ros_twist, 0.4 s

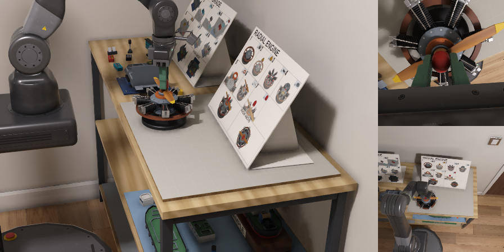R 442 -86 137, 0 0 -100, -37 -93 0, 27. Base. Camera 67 -1748 836, 24 86 -44, 97 -26 1

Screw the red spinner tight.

twist: {linear: {x: -0.001, y: 0.000, z: 0.001}, angular: {x: 0.00, y: 0.00, z: -0.48}}
gripper: {position: 0.020}
cmd_vel: {linear: {x: 0.000, y: 0.000}, angular: {z: 0.000}}
